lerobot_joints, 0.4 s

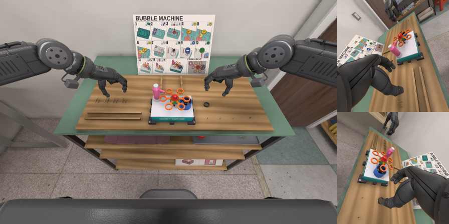R joints 106 64 -105 115 104 -50 -13, 478 -178 167, 0 1 -100, 50 86 1, 50, tips 13 8 105, 20 71 105, 6 71 105, -9 34 55, -18 33 50. L joints 112 65 -114 113 110 -47 -21, 479 201 160, 0 -1 -100, -49 87 -1, 50, tips 13 -8 105, 20 -71 105, 5 -71 106, -8 -34 55, -18 -33 50. Torso joints 683. Base. Head 0 54. Camera 126 0 523, 58 0 -82, 0 -100 0
{"right_j1.pos": 105.8, "right_j2.pos": 63.6, "right_j3.pos": -105.1, "right_j4.pos": 114.6, "right_j5.pos": 103.9, "right_j6.pos": -49.5, "right_j7.pos": -13.2, "right_grip.pos": 62, "right_thumb_x.pos": 12.7, "right_thumb_y.pos": 7.8, "right_thumb_z.pos": 104.6, "right_index_x.pos": 19.6, "right_index_y.pos": 70.6, "right_index_z.pos": 105.1, "right_middle_x.pos": 5.6, "right_middle_y.pos": 70.6, "right_middle_z.pos": 105.1, "right_ring_x.pos": -8.6, "right_ring_y.pos": 34.2, "right_ring_z.pos": 55.0, "right_little_x.pos": -18.4, "right_little_y.pos": 32.7, "right_little_z.pos": 49.8, "left_j1.pos": 111.9, "left_j2.pos": 65.4, "left_j3.pos": -113.9, "left_j4.pos": 112.9, "left_j5.pos": 109.8, "left_j6.pos": -47.4, "left_j7.pos": -21.3, "left_grip.pos": 62, "left_thumb_x.pos": 12.6, "left_thumb_y.pos": -8.3, "left_thumb_z.pos": 104.7, "left_index_x.pos": 20.1, "left_index_y.pos": -70.6, "left_index_z.pos": 105.4, "left_middle_x.pos": 5.2, "left_middle_y.pos": -70.7, "left_middle_z.pos": 105.6, "left_ring_x.pos": -8.5, "left_ring_y.pos": -33.7, "left_ring_z.pos": 55.3, "left_little_x.pos": -18.0, "left_little_y.pos": -32.9, "left_little_z.pos": 50.0, "t1.pos": 683.2, "forward.pos": 0.0, "left.pos": 0.0, "turn_left.pos": 0.0, "pan.pos": 0.1, "tilt.pos": 54.5}

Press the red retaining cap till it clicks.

{"right_j1.pos": 105.5, "right_j2.pos": 70.5, "right_j3.pos": -105.6, "right_j4.pos": 112.3, "right_j5.pos": 108.6, "right_j6.pos": -52.6, "right_j7.pos": -24.1, "right_grip.pos": 62, "right_thumb_x.pos": 12.8, "right_thumb_y.pos": 8.4, "right_thumb_z.pos": 104.4, "right_index_x.pos": 19.6, "right_index_y.pos": 70.7, "right_index_z.pos": 105.1, "right_middle_x.pos": 5.5, "right_middle_y.pos": 70.6, "right_middle_z.pos": 105.1, "right_ring_x.pos": -8.7, "right_ring_y.pos": 34.3, "right_ring_z.pos": 54.7, "right_little_x.pos": -18.0, "right_little_y.pos": 32.7, "right_little_z.pos": 49.0, "left_j1.pos": 112.0, "left_j2.pos": 65.3, "left_j3.pos": -113.8, "left_j4.pos": 112.8, "left_j5.pos": 109.9, "left_j6.pos": -47.7, "left_j7.pos": -21.3, "left_grip.pos": 62, "left_thumb_x.pos": 12.7, "left_thumb_y.pos": -8.6, "left_thumb_z.pos": 104.7, "left_index_x.pos": 20.0, "left_index_y.pos": -71.0, "left_index_z.pos": 105.3, "left_middle_x.pos": 5.2, "left_middle_y.pos": -70.4, "left_middle_z.pos": 105.7, "left_ring_x.pos": -8.5, "left_ring_y.pos": -33.7, "left_ring_z.pos": 55.3, "left_little_x.pos": -17.5, "left_little_y.pos": -33.3, "left_little_z.pos": 49.3, "t1.pos": 681.2, "forward.pos": 0.0, "left.pos": 0.0, "turn_left.pos": 0.0, "pan.pos": 0.1, "tilt.pos": 54.5}
